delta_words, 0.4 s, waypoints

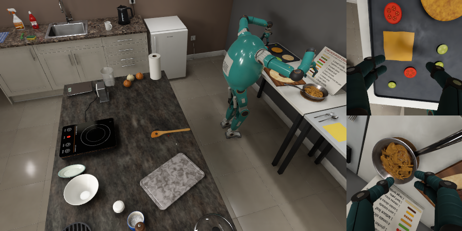R 1215 1095 1665, 33 94 -6, -77 31 55, 40, tips 0 -29 146, 12 28 147, -12 28 146. L 1089 1206 2512, 0 100 1, 36 1 -93, 80, tips 0 53 146, 12 -45 146, -12 -43 145. Base. Camera 2151, 0 69 72, 100 0 0

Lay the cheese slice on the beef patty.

R down 1 tipaway 0 open 1t500500500i500499499m500500500 L right 10 down 26 near 1 tipaway 1 ccw 1 tipleft 1 close 26t500486491i500515485m500512486 B500500500
